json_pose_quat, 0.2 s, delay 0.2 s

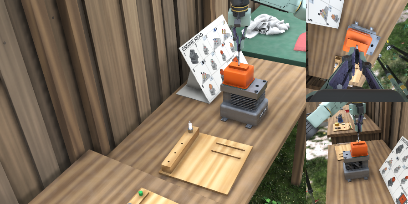R 655 54 341, 0 0 -100, -75 -66 0, 7. Base. Camera -441 1065 1088, 73 -39 -56, -53 -84 -11
{"arm": {"position": [0.655, 0.054, 0.341], "rotation": [0.000, -0.912, 0.411, 0.000], "gripper": 0.007}, "base": [0.000, 0.000, 0.000]}

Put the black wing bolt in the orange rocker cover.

{"arm": {"position": [0.655, 0.054, 0.333], "gripper": 0.000}}
